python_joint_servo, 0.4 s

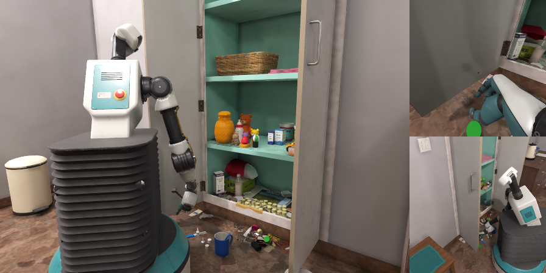R joints 19 15 57 123 -16 -70, 434 -239 123, 32 47 -82, 89 -44 10, 16, tips 15 25 124, 15 69 125, 6 43 75, -10 40 66, -21 39 59. Torso joints 15. Camera -1030 -253 860, 98 -10 -19, -11 -99 -2
arm.servo_j([0.333, 0.265, 1.002, 2.141, -0.271, -1.227])
arm.gripper.move(0.016)
arm.move_thumb(0.015, 0.025, 0.124)
arm.move_index(0.015, 0.069, 0.125)
arm.move_middle(0.006, 0.043, 0.075)
arm.move_ring(-0.010, 0.040, 0.066)
arm.move_little(-0.021, 0.039, 0.059)
torso.move(0.015)

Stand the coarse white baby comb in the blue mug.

arm.servo_j([0.322, 0.265, 1.017, 2.306, -0.012, -1.553])
arm.move_middle(0.006, 0.043, 0.074)
arm.move_ring(-0.010, 0.040, 0.067)
